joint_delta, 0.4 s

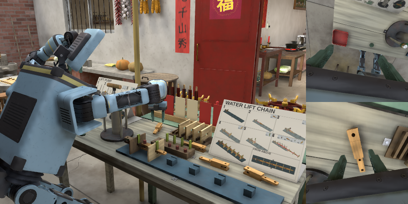R joints 128 25 -104 65 99 -81 14, 648 -201 56, 0 0 -100, 41 -91 0, 55. L joints 160 54 -83 108 -54 116 -115, 389 270 368, 0 0 -100, 0 -100 0, 110. Torso joints 320. Base. Camera -575 -1212 648, 73 62 -29, 65 -76 -2

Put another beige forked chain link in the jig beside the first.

R486498498495493513498500 L515501479500503491493500 B500500500
